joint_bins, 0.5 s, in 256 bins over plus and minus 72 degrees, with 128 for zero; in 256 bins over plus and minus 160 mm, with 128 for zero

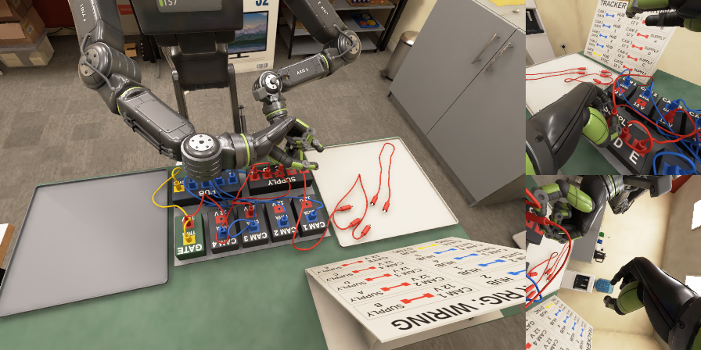R joints 66 -5 -61 39 134 -61 -156, 569 208 242, 44 84 -31, -83 51 22, 13, tips 15 27 124, 15 67 125, 6 43 74, -10 41 66, -22 39 59. L joints 31 45 -67 121 -9 -83 139, 480 179 85, 56 -36 -75, -57 -82 -3, 2, tips 18 -34 107, 18 -57 108, 7 -44 63, -10 -42 56, -22 -41 51. Torso joints 429. Base. Camera 848 23 625, -54 16 -82, 21 98 5

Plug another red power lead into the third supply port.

128 128 128 128 128 128 128 35 128 128 128 128 128 128 128 128 128 128 128 128 128 128 128 126 128 128 128 125 130 130 0 128 128 128 128 128 128 128 128 128 128 128 128 128 128 128 128 128 128 128
